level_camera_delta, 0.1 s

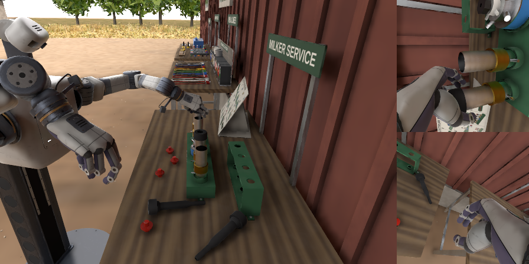R -203 306 431, -1 100 -1, 98 1 -22, 24, tips 15 27 124, 24 66 125, 6 67 125, -10 40 66, -21 39 59. L 5 450 1170, 33 71 62, -88 -1 47, 64, tips 15 -7 125, 24 -86 125, 6 -86 125, -10 -40 65, -21 -40 59. Base. Camera 641, 1 43 90, 100 -1 0

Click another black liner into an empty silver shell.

R500500500t500500500i500501501m500500500r500500500l500500500 L500491500500500500501t500500500i500500500m501500500r500500501l500501501
